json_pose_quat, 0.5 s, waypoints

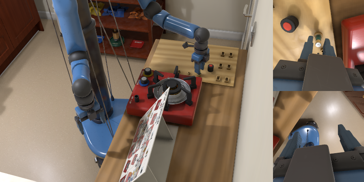R 403 -487 146, 4 -3 -100, -34 -94 2, 94. L 574 165 57, 0 0 -100, -10 -99 0, 28. Base. Camera 1166 -1031 1259, -46 52 -71, 80 60 -8
{"right": {"position": [0.403, -0.487, 0.146], "rotation": [0.014, 0.985, -0.172, 0.022], "gripper": 0.094}, "left": {"position": [0.574, 0.165, 0.057], "rotation": [0.002, 0.999, -0.053, 0.000], "gripper": 0.028}, "base": [0.000, 0.000, 0.000]}

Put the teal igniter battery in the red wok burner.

{"right": {"position": [0.402, -0.487, 0.146]}, "left": {"position": [0.574, 0.165, 0.058], "rotation": [0.003, 0.999, -0.053, 0.001], "gripper": 0.000}}
